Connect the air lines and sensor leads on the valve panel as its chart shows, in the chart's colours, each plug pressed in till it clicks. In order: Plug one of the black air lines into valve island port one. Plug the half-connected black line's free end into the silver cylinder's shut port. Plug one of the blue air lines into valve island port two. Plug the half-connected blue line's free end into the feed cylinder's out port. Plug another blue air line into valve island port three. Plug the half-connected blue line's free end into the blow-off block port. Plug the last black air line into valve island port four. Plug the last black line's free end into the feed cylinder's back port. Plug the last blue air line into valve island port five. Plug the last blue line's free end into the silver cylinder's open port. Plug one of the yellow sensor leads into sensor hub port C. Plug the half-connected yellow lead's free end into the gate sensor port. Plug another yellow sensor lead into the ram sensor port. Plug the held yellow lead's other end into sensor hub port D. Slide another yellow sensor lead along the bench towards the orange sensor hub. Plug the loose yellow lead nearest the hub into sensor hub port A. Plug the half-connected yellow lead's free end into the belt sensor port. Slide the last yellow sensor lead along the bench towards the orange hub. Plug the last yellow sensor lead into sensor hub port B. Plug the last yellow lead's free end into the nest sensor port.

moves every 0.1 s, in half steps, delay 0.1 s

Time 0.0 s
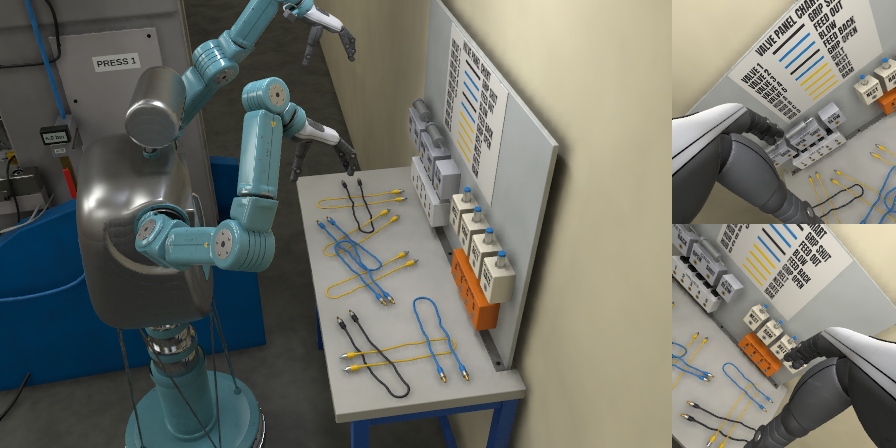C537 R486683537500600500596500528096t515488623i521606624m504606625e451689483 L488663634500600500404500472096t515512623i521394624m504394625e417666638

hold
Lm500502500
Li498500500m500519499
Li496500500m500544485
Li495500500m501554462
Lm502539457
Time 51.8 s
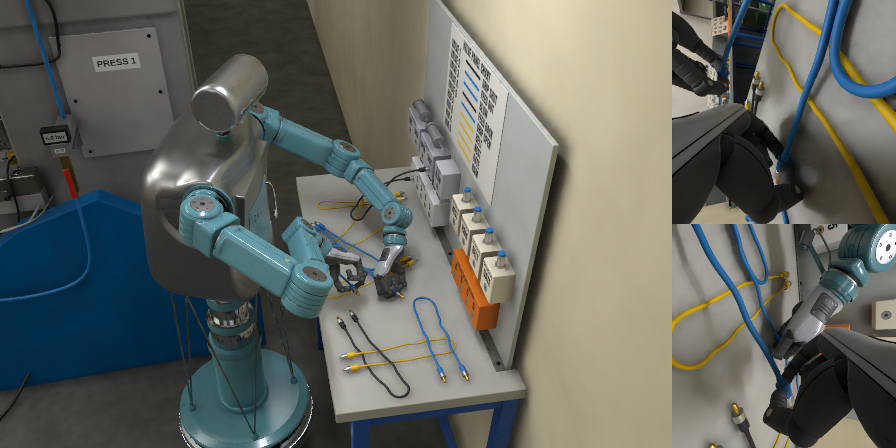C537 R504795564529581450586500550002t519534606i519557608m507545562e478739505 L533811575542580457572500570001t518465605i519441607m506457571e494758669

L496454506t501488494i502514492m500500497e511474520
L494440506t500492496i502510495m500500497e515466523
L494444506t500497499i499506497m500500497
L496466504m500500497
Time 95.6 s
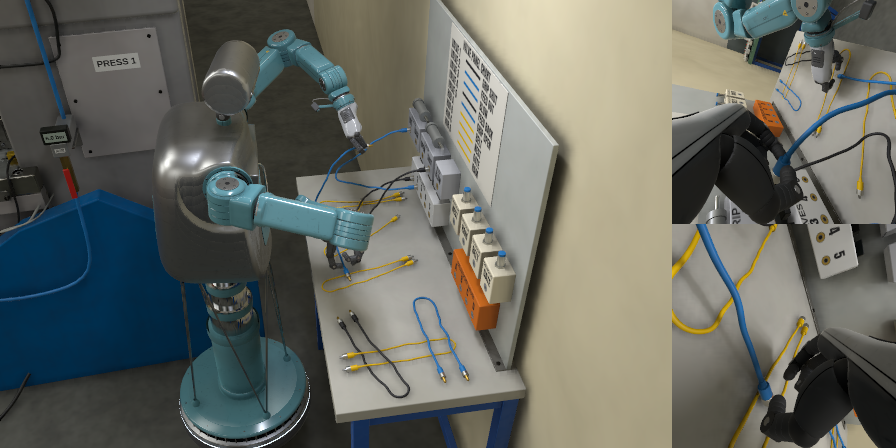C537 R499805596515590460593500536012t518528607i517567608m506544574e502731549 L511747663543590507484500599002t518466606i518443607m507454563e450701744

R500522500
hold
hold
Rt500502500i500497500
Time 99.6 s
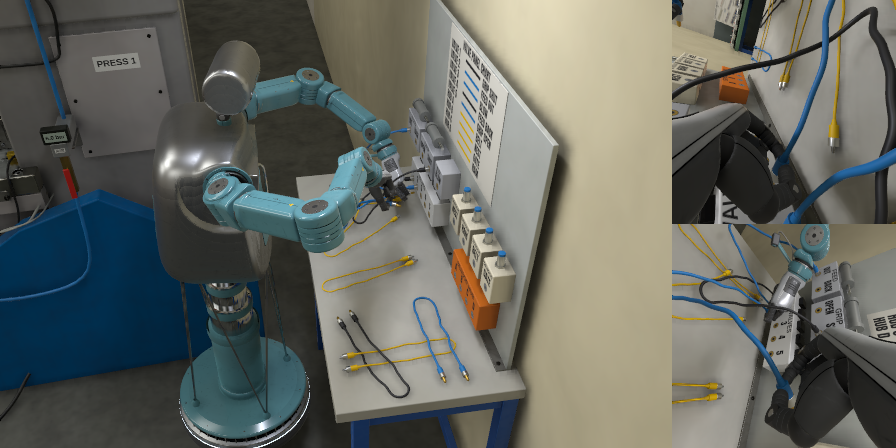C537 R529754604540591489525501597001t518535606i518557608m506545563e485704518 L545793668546589506487500599001t517465605i519442608m507454562e468728732

R530476545502448500500 Lt501493498i501508496
R529484573500456500500 Lm500500501
R527492585500468500500e547496574 Lt501492497
R519498577500480500500
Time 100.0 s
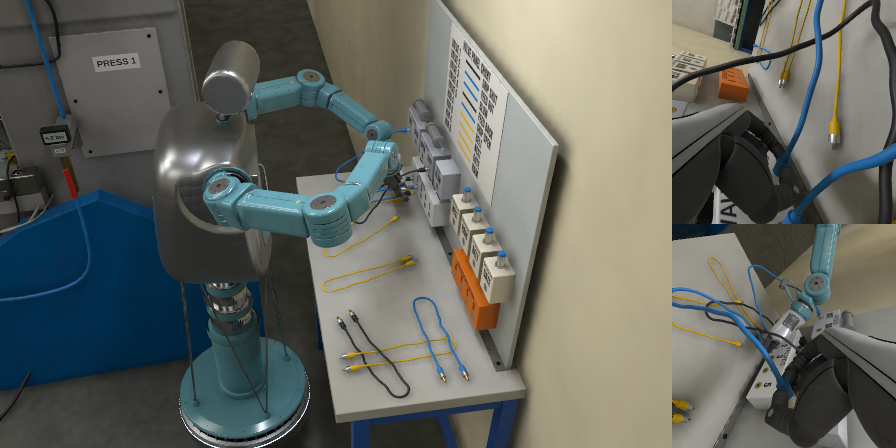C537 R535749616541591504491500600001t518535606i518557608m506545563e489705523 L546793668546589506487500599002t517465606i518442608m507454562e468729731

R510500544
hold
R500500500
hold
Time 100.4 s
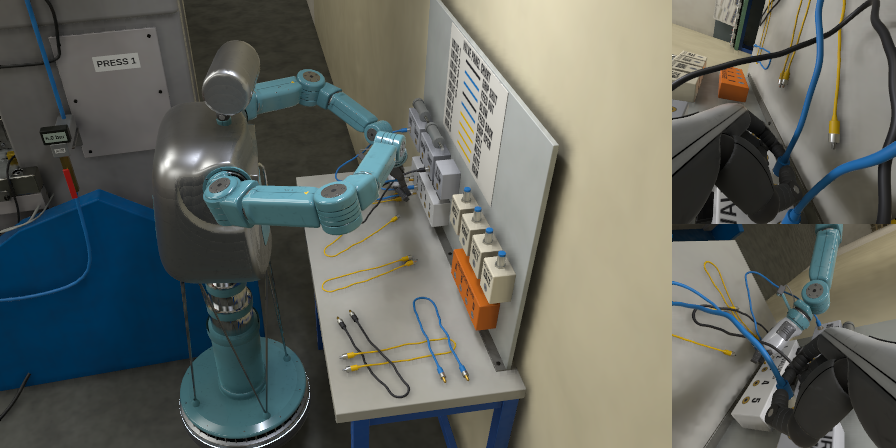C537 R537749624540591506485500599001t518535606i518557608m506545563e495704533 L546793668546589506487500599002t517465606i518442608m507454563e468729731

hold
hold
L508506494
L516510489
L518508491
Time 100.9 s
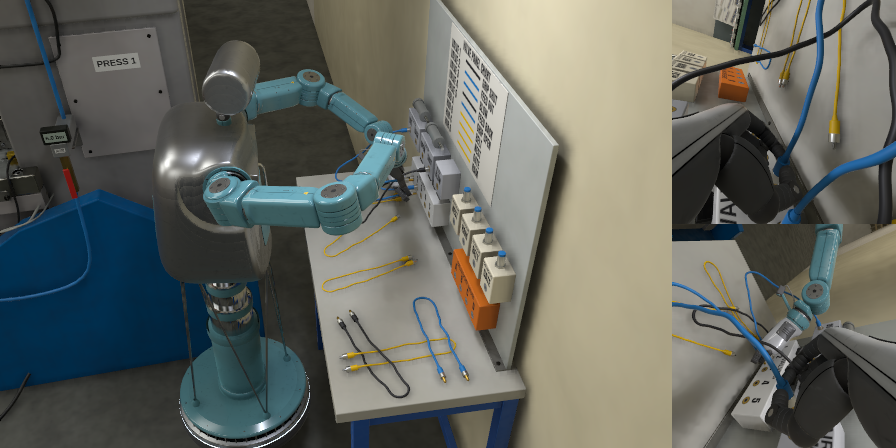C537 R537749624540591506485500599001t518535606i518557608m506545563e495704532 L546794668546589506487500599002t517465606i518442608m507454563e469729730

L516502497
L514500501
L516500503
hold
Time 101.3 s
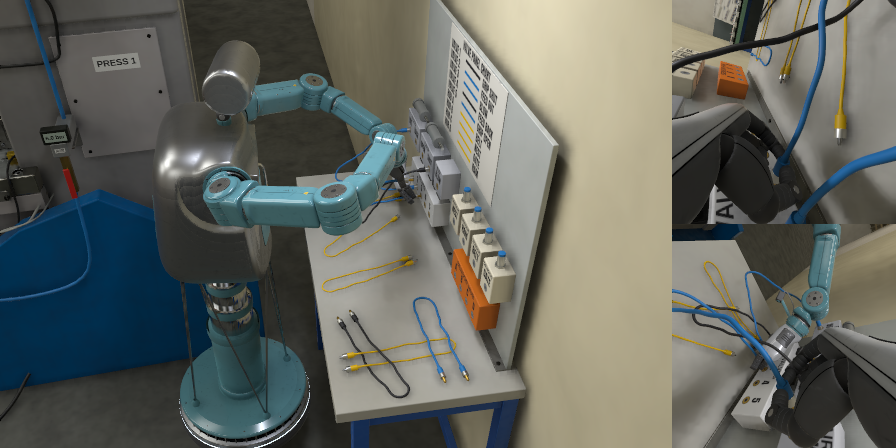C537 R537749624540591506485500599001t518535606i518557608m506545563e495704532 L550795667546589506487500599002t517465606i518442608m507454563e471731727

L506498502i502509494
Lt501490495i502511493
Lt502488494i503512492
Lt502486493i503513492
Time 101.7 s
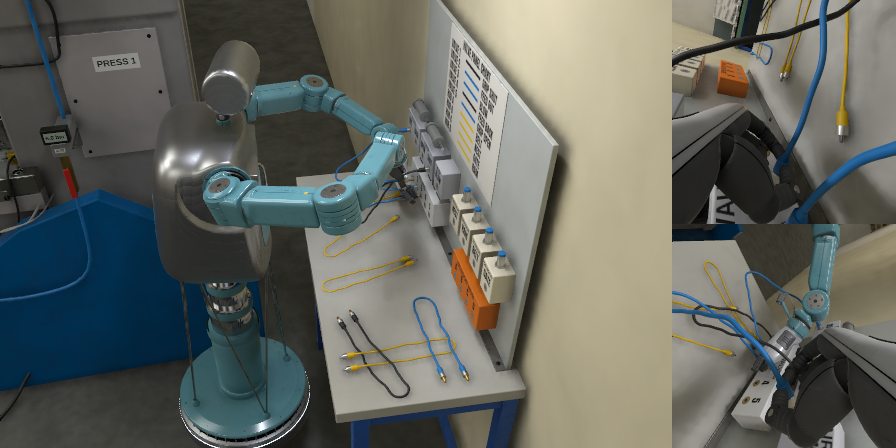C537 R537749624540591506485500599001t518535606i518557608m506545563e495704532 L551795667546589506487500599002t518465606i518443607m507454563e471731727

Lt502485492i503515491
Rt502517491 L504500500500502498500t502483491i504516490
L506500500500506498500
L510500504500506500500
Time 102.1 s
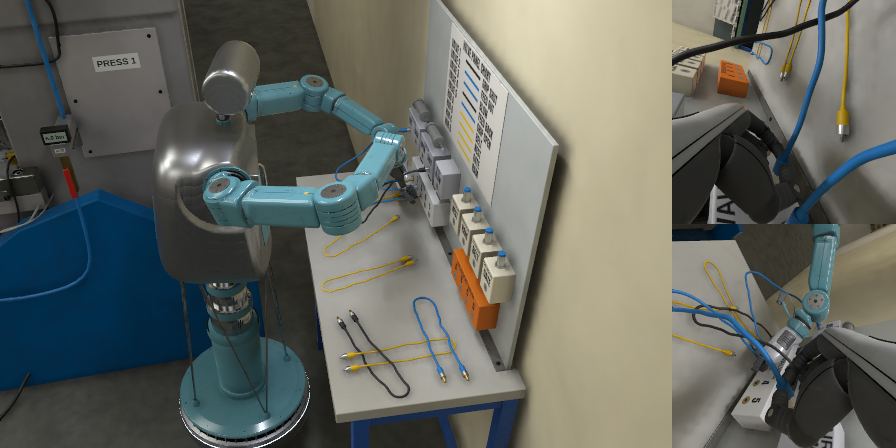C537 R537749624540591506485500599001t518535606i518557608m506545563e495704532 L551795667546588506487500599001t518465605i519443607m507454563e471732727

L518500507
L524498509
L530496511
L526498513
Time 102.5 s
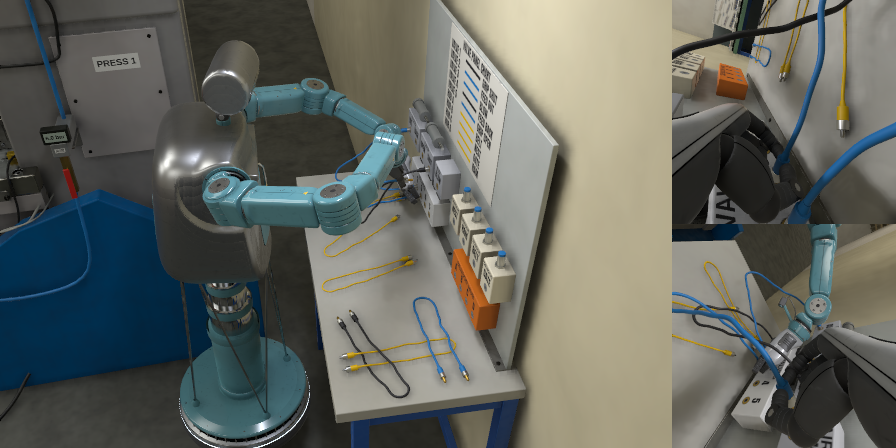C537 R537749624541591506485500599001t518535606i518557608m506545563e495704532 L552795667546589504491500600001t519464605i519443607m507454563e472734725

L519498515
L510498508e500490502
L498498500
L494498498
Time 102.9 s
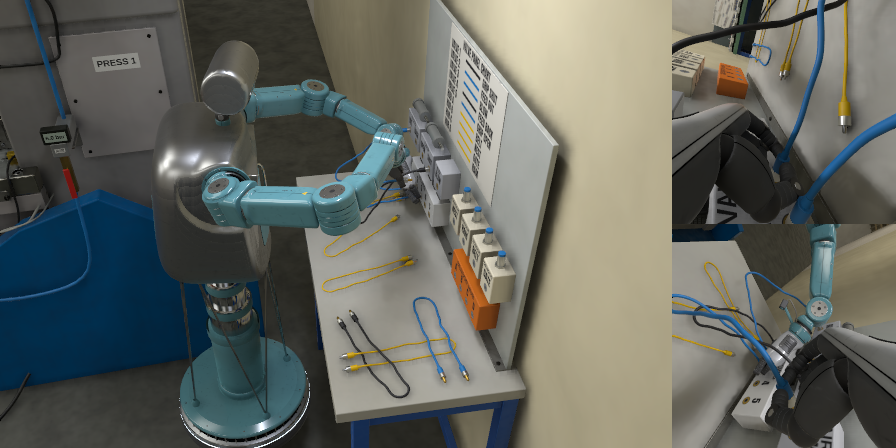C537 R537749624541591506485500599001t518535606i518557608m506545563e495704532 L553795668546589504491500600000t519464604i519443607m507454563e472734724

L496498498
hold
Lt501488494i502513493m500500499
Lt501492497i502509496
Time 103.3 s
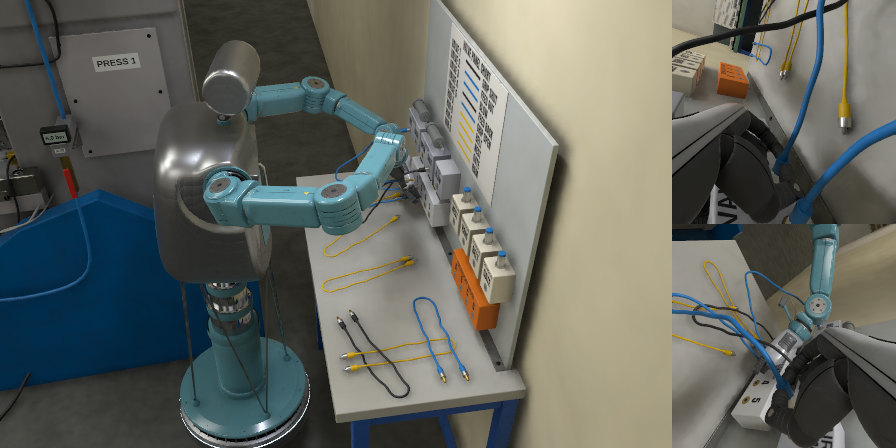C537 R537749624540591506485500599001t518535606i518557608m506545563e495704532 L553795668547588505490500599001t518464605i518443607m507454563e472732725

R504504500500498498500 Lt500495498i499506497
R518514503502496490500 L498502498t500499499i497502498m500500501
R534524507503494482500 L496496500t500500499i499500499m500500501
R544532510503494478500 L478476497t500501500i499500499
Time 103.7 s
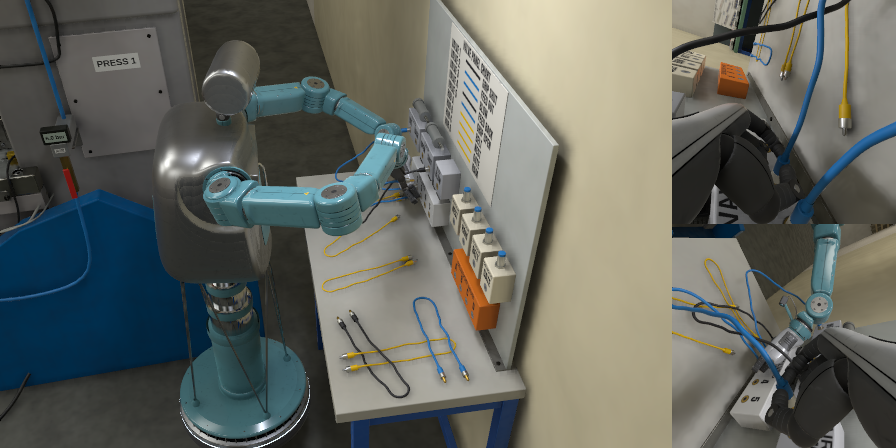C537 R539750624543590507484500599001t518535606i518557608m506545563e495705532 L553795667547588504490500599002t518465605i519442608m507454562e472732725

R550532510503496480500 L458452494t500502500i499499499
R552526508502498488500 L448426496t500502500i500499499
R546520508t501516492i504482487 L452414500t499506501i499494500m500501505e473438537
R528512505 L458408502i499494500m500502507e473438531
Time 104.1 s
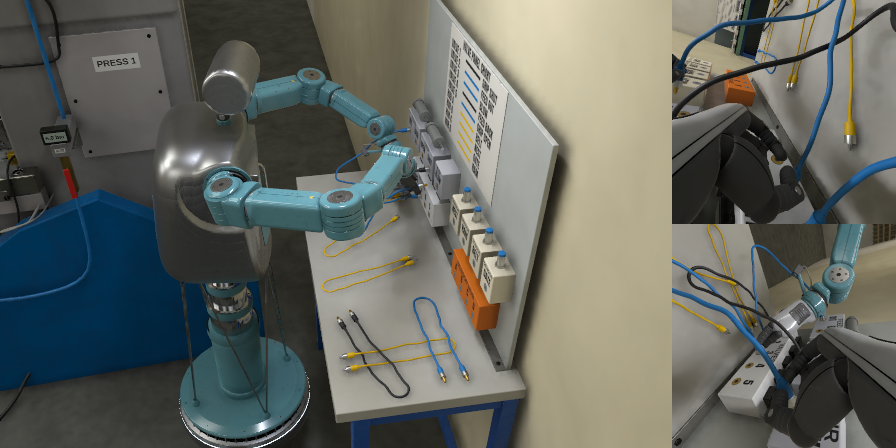C537 R549756626554584510481500598001t518535606i518557608m506545563e497710535 L546786667547588505490500599005t518467605i518440608m507454563e469725731

L464404501500500500500m500502507e473440525
L474400499500498500500m500500506
L480400501500496498500m500500504
L476404505500496498500
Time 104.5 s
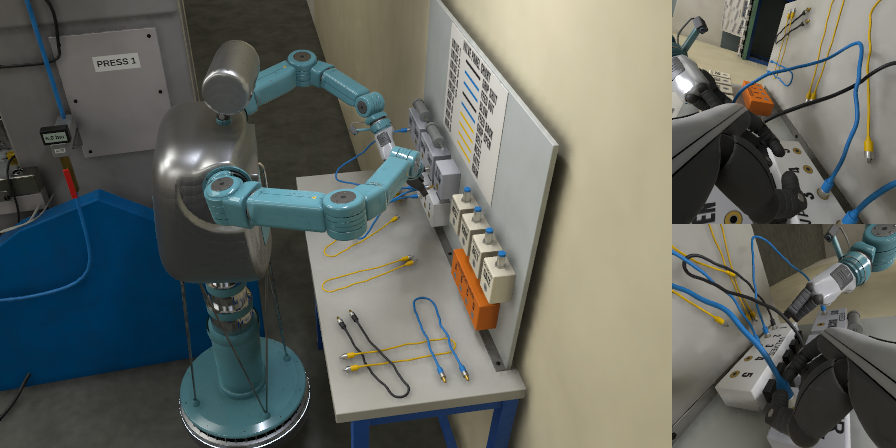C537 R553758627554584511481500598001t518535606i519557608m506545563e498712537 L538766667547588505489500599012t517472606i517434608m507457571e463713736

L462414511500496498500m500500502
L437434518502496498500e451466532
L421454523502496498500e436472542
L421472523e438488540
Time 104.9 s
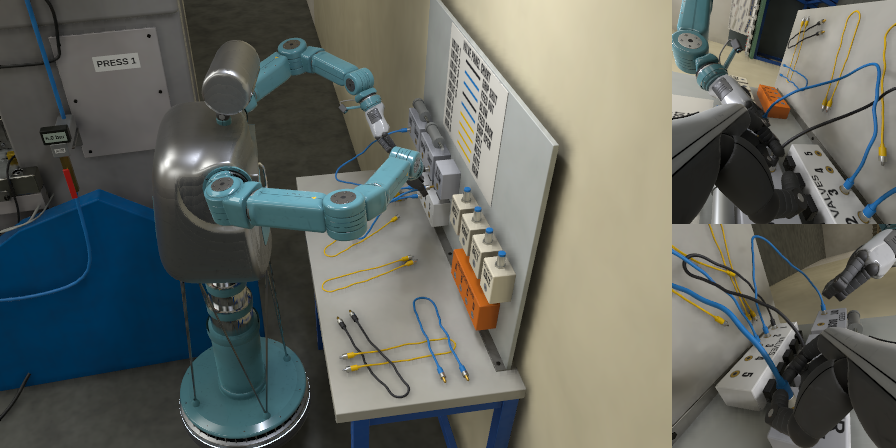C537 R553758627554584511481500598001t518535606i519557608m506545563e498712537 L530748669549587507486500599012t517472606i517434608m507456574e456705741

L437484520500498500500e449498532
L466494511e471500517
Re498496498 L490498504
hold
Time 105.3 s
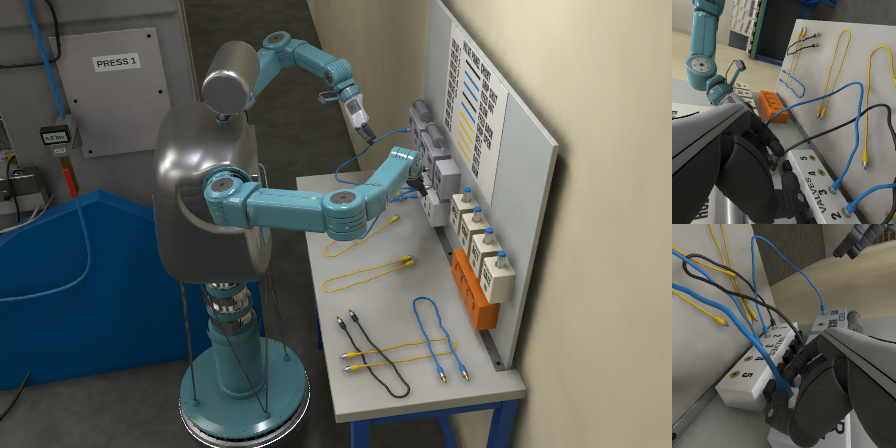C537 R553758627554584510481500598001t518535606i519557608m506545563e498712537 L517744673550586508484500599012t517472606i517434608m507456574e446703748

hold
R502502506498498508500
R506504510497498516500
R508504510497498520500
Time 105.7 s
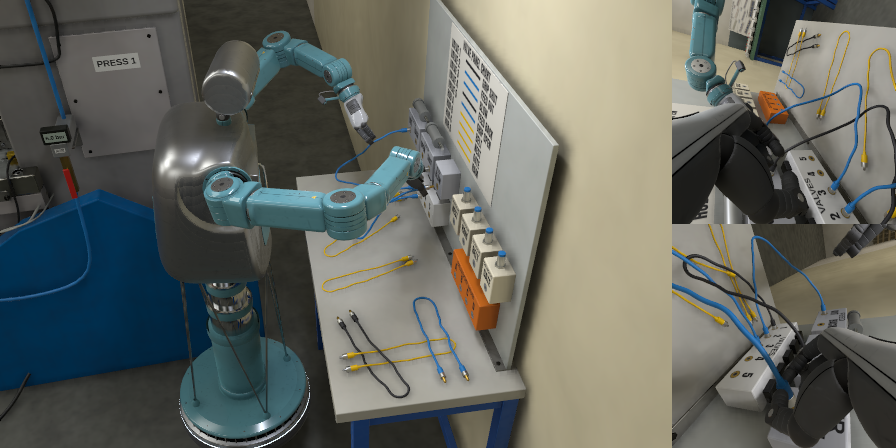C537 R553758627552585510480500598001t518535606i519557608m506545563e499712538 L517744673549587508484500599012t517472606i517434608m507456574e446703748

R508502510497498518500
R508502506498498512500
R510500504
R514500503
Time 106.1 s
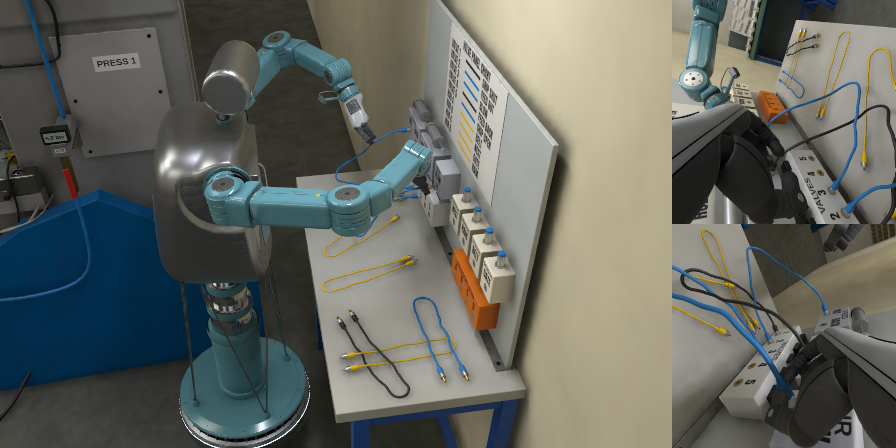C537 R554759629542590509479500598001t518535606i519557608m506545563e501714544 L517744673549587508484500599012t517472606i517434608m507456574e446703748

R516500503
hold
hold
R504500500
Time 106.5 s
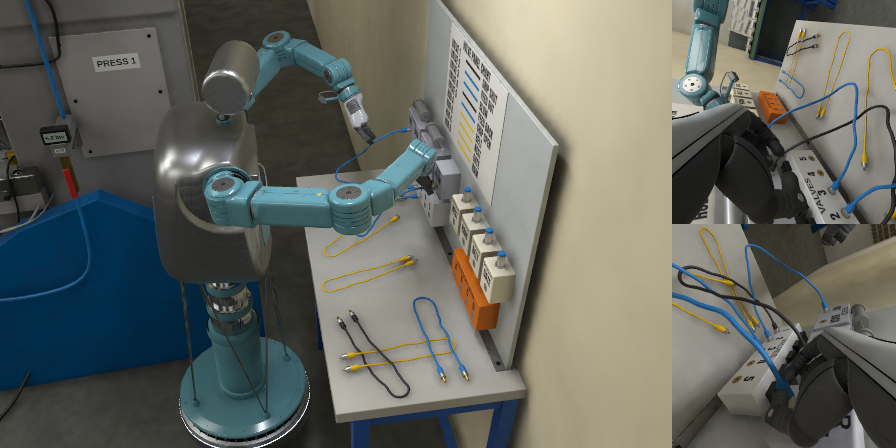C537 R556759629541591509479500598001t518535606i519557608m506545563e501714546 L517744673549587508484500599012t517472606i517434608m507456574e446703748

hold
hold
R506498500500496500500
R508498500500492500500
R514500501500492500500
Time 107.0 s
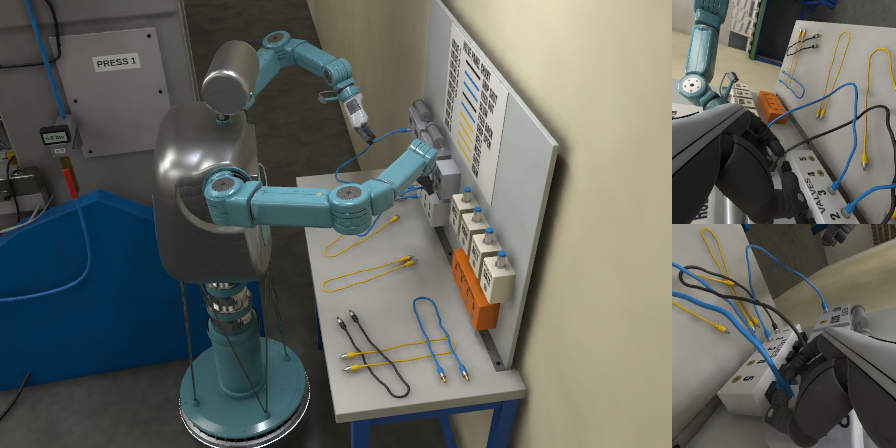C537 R557759629541591510477500597001t518535606i519557608m506545563e501715546 L517744673549587508484500599012t517472606i517434608m507456574e446703748

R518500501
R526498501
R530498499
R526500495
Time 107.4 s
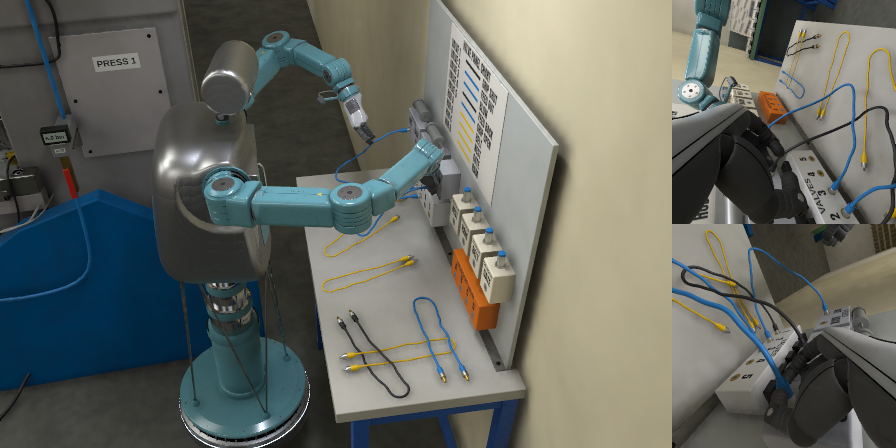C537 R559759630540591511474500596001t519535606i519557608m506545563e502716548 L517744673549587508484500599012t517472606i517434608m507456574e446703748

R518498493t501517490i504483489
R508498494e496490492
R496498498
R494498500
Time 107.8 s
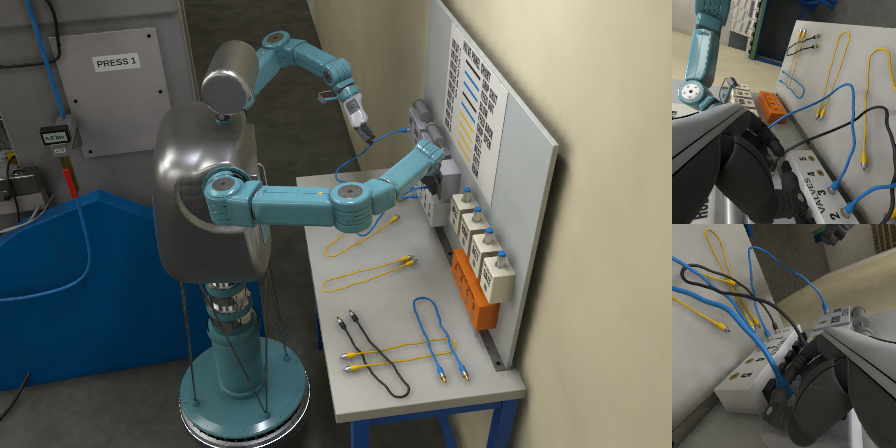C537 R559759630541591511474500597001t520535605i518557608m506545563e502716549 L517744673549587508484500599012t517472606i517434608m507456574e446703748

hold
hold
R500500500t501513493i503486492 L489500530
R500496500t500505498i501495498 L478502561
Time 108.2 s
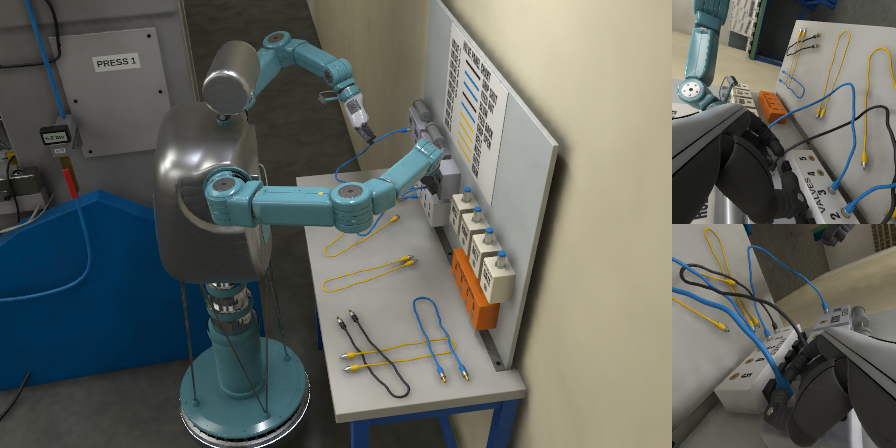C537 R559759630541591511474500597001t519535606i518557608m506545563e502715548 L517744674549587508485500599012t517472606i517434608m507456574e446703748

R486478497t500499500i500501500 L469504589498500502500
R466456495t500499500 L466504599500500504500
R440446494500502498500t500499499i500501499 L464504601500500504500
R420452493500504498500t500494502i499507500m500499504e478456451 L462502599500500504500
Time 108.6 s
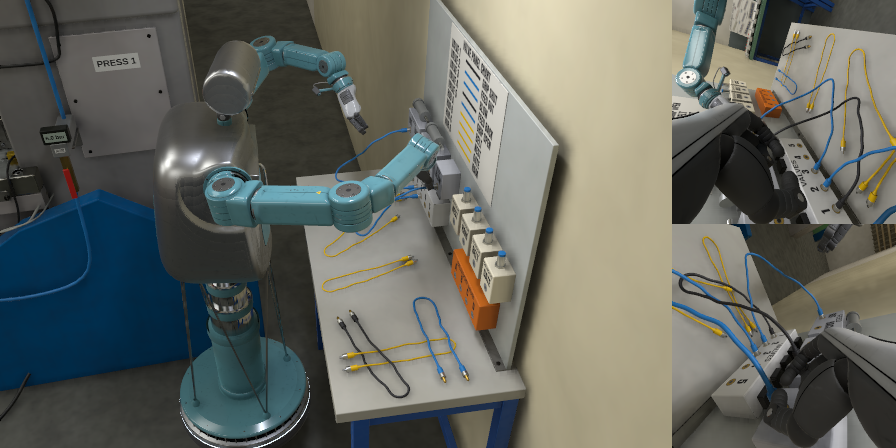C537 R554753629541590511475500597002t519534606i518558608m506545563e501713546 L511745692548587507485500599012t517472606i517434608m507456574e433709755

R408470493500506498500t499494501i499508500m500500506e474454447 L467504593
R402482494500508498500m500500506 L473504577
R400490494500508498500m500500506 L486502546
R402488494502508496500m500499505
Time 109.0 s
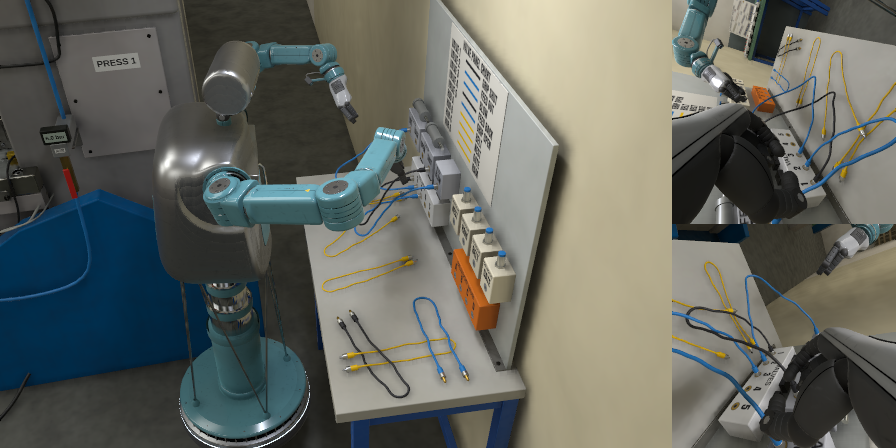C537 R535747628544589509479500598012t518528607i517566608m506544569e496704535 L504745710547588507485501599012t517472606i517434608m507456574e418715758

R412494493502508498500e475468471 L500500502
R426494495500506498500t499500500m500500502
R456496498
hold
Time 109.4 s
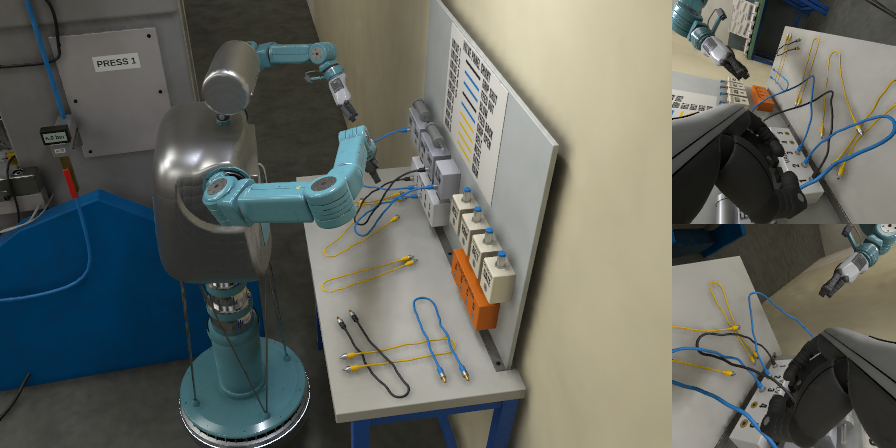C537 R518745627547588507484500599012t518528607i517566608m506543574e491697529 L504745710547588507485500599012t517472606i517434608m507456574e417715759

R500500500500500502500
hold
hold
B500498500
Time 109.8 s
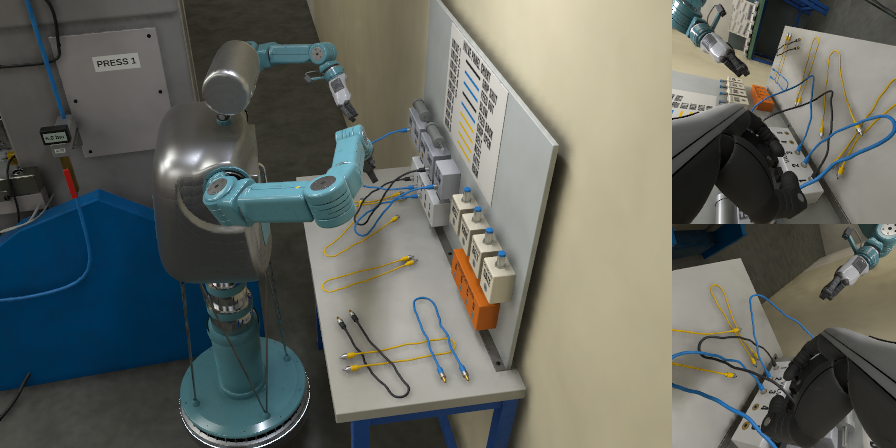C537 R518745627547588507484500599012t517528607i517566608m506543574e490696529 L504745710547588507484500599012t517472606i517434608m507456574e417715759

B499493500
B498484500
B497476500
B497468500
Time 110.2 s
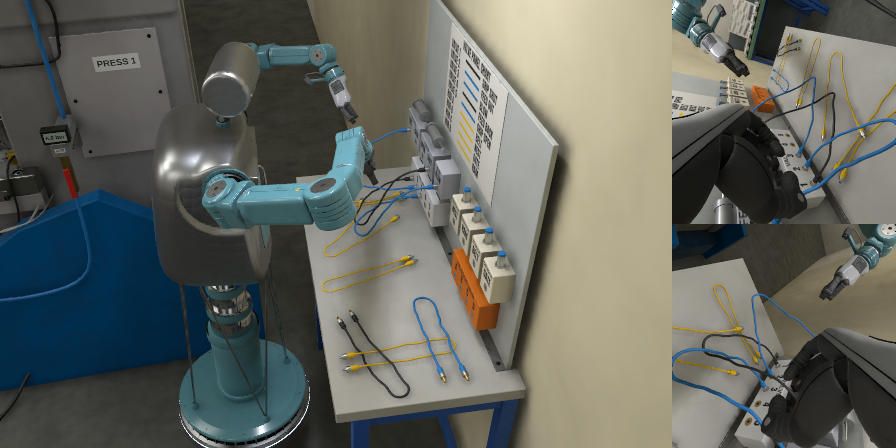C537 R518745623546588507484500599012t517528607i517566608m506543574e491696526 L504745706547588507484500599012t517472606i517434608m507456574e417715755

B496460500
B495453500
B494448500
B494443500
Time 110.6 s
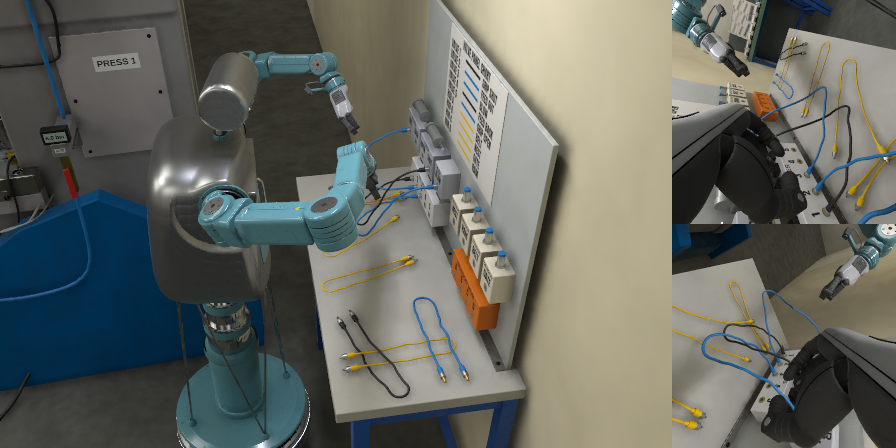C537 R519745604546588507484500599012t517528607i517566608m506543574e492696509 L505745688547588507484500599012t517472606i517434608m507456574e418715739

B494439500
B493435500
B493432499
B493431499
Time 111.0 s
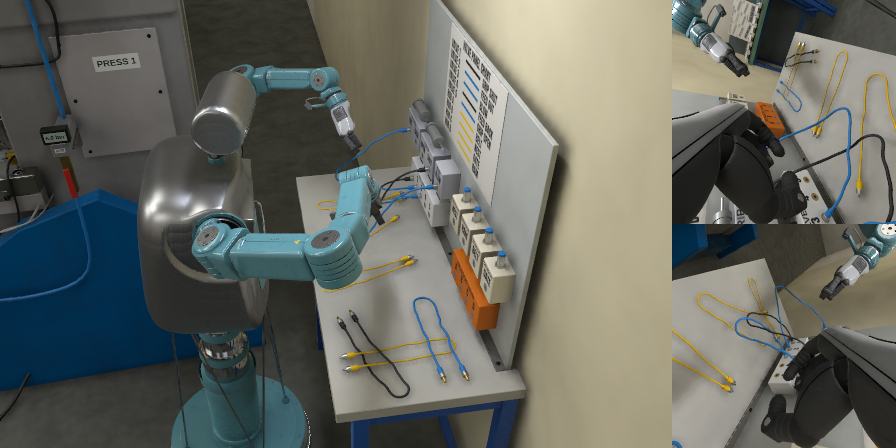C537 R520745576546588507484500599012t517528607i517566608m506543574e493696483 L507745660547588507484500599012t517472606i517434608m507456574e419715712

L500500498 B493430500
B492431500
B493432500
B493434500
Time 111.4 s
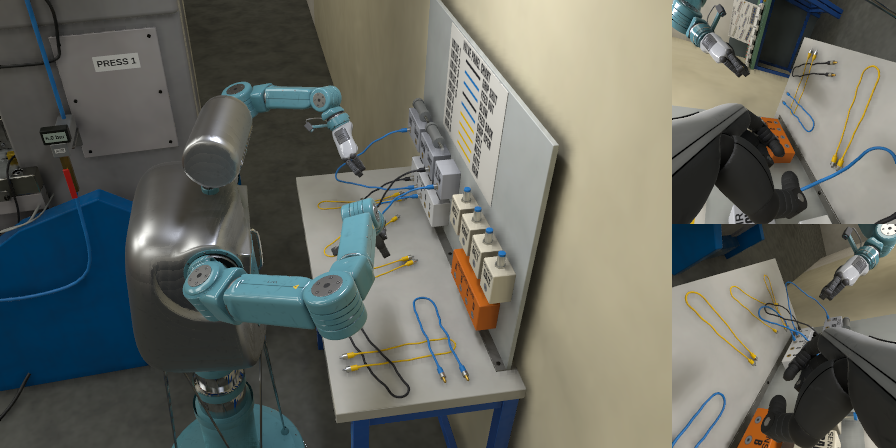C537 R522745545546588507484500599012t517528607i517566608m506543574e494696452 L509745629547588507485500599012t517472606i517434608m507456574e421715681

B494438500
B494442500
B494447500
B495453500
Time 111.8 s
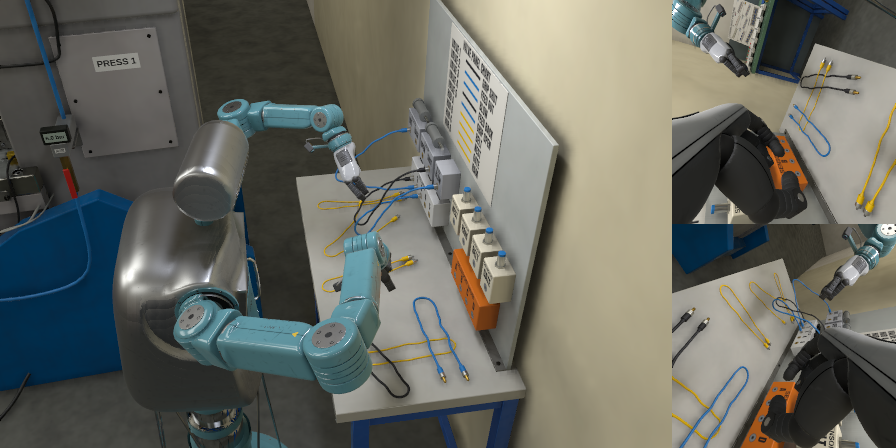C537 R523745518546588507484500599012t517528607i517566608m506543574e496696424 L510745602547588507485500599012t517472606i517434608m507456574e423715653

B496460500
B497467500
B497475500
B498483500
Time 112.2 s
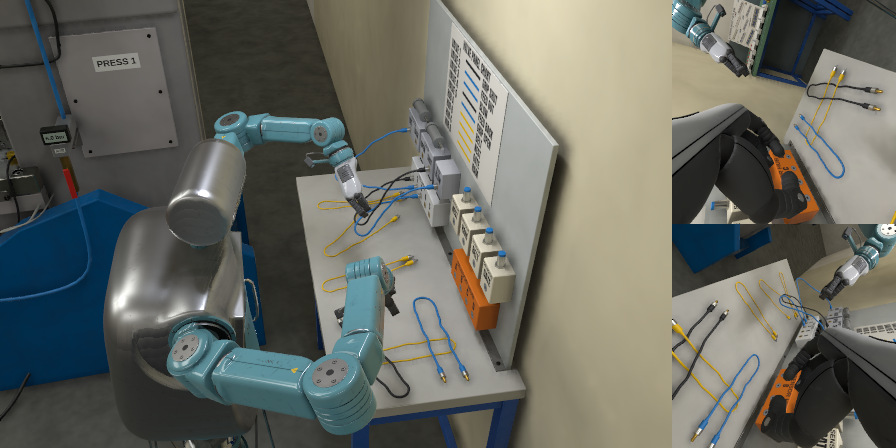C537 R524745501546588507484500599012t517528607i517566608m506543574e497697406 L511745585547588507485500599012t517472606i517434608m507456574e424715635

B499491500
hold
hold
hold
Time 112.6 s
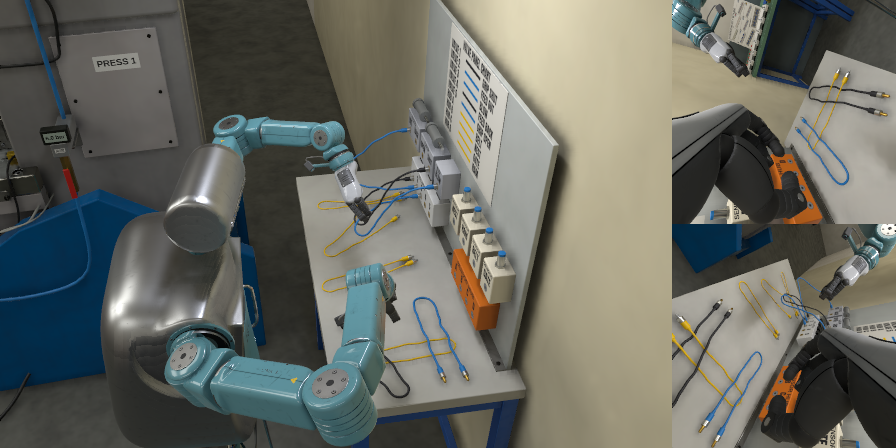C537 R524745498546588507484500599012t517528607i517566608m506543574e497697401 L511745582547588507485500599012t517472606i517434608m507456574e424715630

hold
hold
R521500477 L506516488502482500500
R542498454500500498500 L513534478502464498500
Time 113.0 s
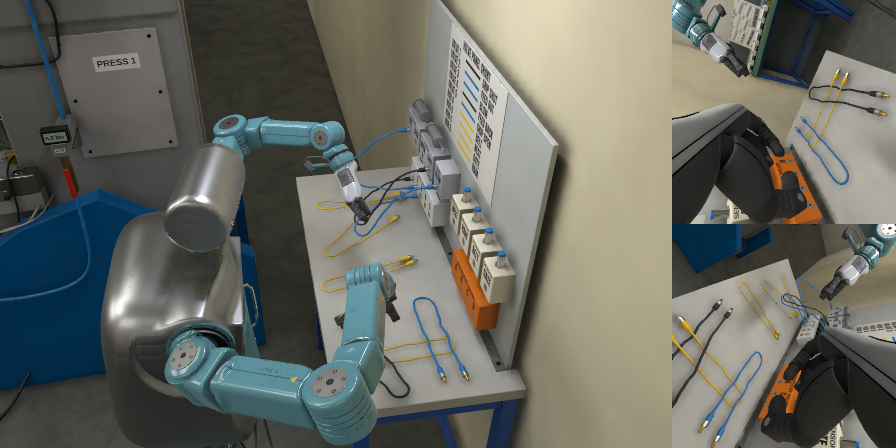C537 R524745498546588507484500599012t517528607i517566608m506543574e497696401 L511745582547588508483500599012t517472606i517434608m507456574e424715630

R559498432 L517548465502452496500
R565496424500500498500 L517552461504444496500
R569498423500500496500 L520556459504440496500
R569498423e479522465 L522556459502440494500
